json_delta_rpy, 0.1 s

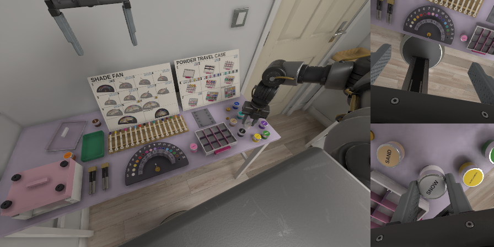R 414 -522 91, 1 0 -100, -66 -75 0, 37. L 512 -9 530, 0 0 -100, 0 -100 0, 110. Base. Camera 118 -32 675, 57 -25 -78, -41 -91 0

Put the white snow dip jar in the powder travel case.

{"right": {"position": {"x": 8.0, "y": 26.5, "z": 3.1}, "rotation": {"roll": 0.0, "pitch": -0.1, "yaw": -0.7}, "grip": 0.26}}
